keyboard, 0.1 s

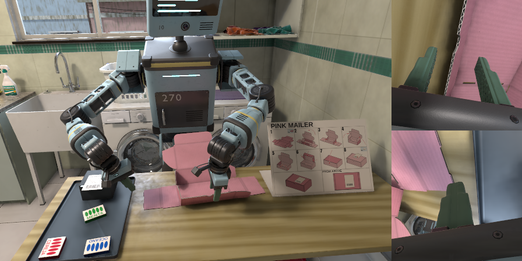R -265 599 811, 38 90 23, -90 42 -14, 0. L 59 590 763, -8 98 20, -16 -21 96, 50. Base. Camera 1440, -1 40 91, 100 2 0

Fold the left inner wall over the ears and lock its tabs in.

L> a1 f10 w5 x8
